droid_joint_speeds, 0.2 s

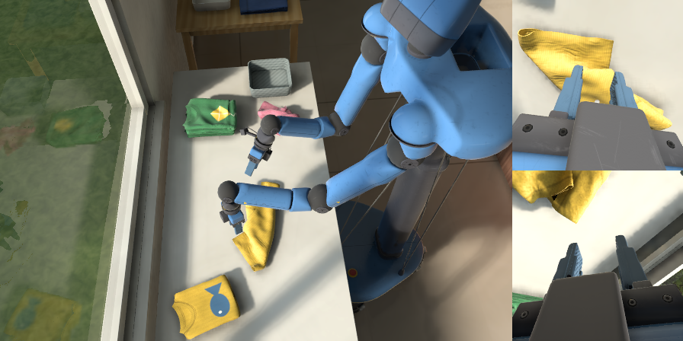R joints -19 12 110 5 -96 -132, 541 -36 194, 37 22 -90, 39 85 36, 45. L joints -6 32 71 -4 -104 31, 612 178 128, -2 7 -100, 44 -90 -8, 37. Torso joints 726. Base. Camera 497 988 1676, 1 -56 -83, -100 4 -5

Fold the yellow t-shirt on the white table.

[0.00, -0.01, 0.02, -0.02, 0.00, -0.11, 0.52, -0.01, 0.11, -0.25, 0.04, 0.04, 0.34, 0.60, 0.000, 0.000, 0.000, 0.00]
